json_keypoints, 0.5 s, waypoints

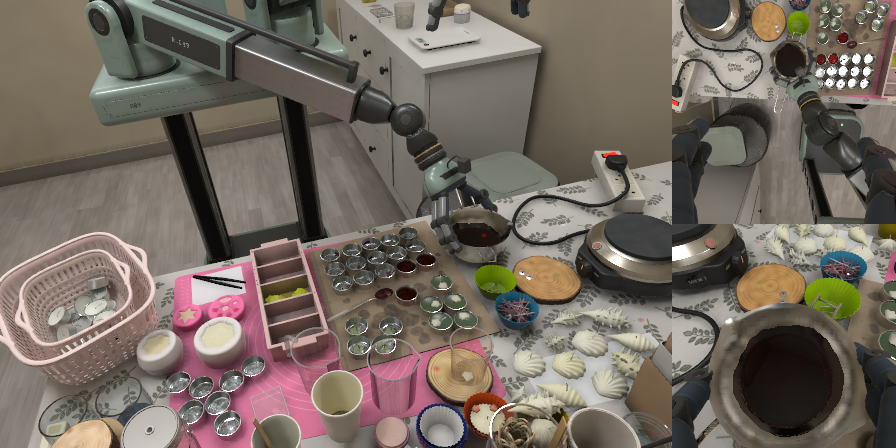R 610 407 49, 64 31 -71, 44 -90 0, 103, tips 0 -60 146, 12 63 147, -12 58 147. L 520 424 417, 0 0 -100, 0 -100 0, 126, tips 0 75 145, 12 -74 147, -12 -74 147. Camera 1255 39 638, -78 13 -61, 23 97 -9
{"right": {"points": [533.9, 370.4, 133.7, 583.3, 462.9, 48.8, 637.1, 351.8, 48.7], "thumb": [0.0, -59.9, 146.1], "index": [11.5, 62.9, 147.1], "middle": [-11.5, 58.4, 147.0]}, "left": {"points": [519.0, 424.3, 536.6, 519.6, 351.4, 416.5, 519.6, 497.5, 416.7], "thumb": [0.0, 75.2, 145.4], "index": [11.5, -74.1, 146.5], "middle": [-11.5, -74.1, 146.5]}}

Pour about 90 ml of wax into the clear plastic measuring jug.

{"right": {"points": [541.4, 356.4, 190.5, 594.1, 442.0, 105.6, 641.2, 344.7, 105.4], "thumb": [0.0, -41.7, 147.1], "index": [11.5, 44.1, 149.0], "middle": [-11.5, 38.5, 147.8]}, "left": {"points": [519.0, 423.9, 536.7, 519.5, 351.2, 416.6, 519.5, 497.3, 416.9]}}
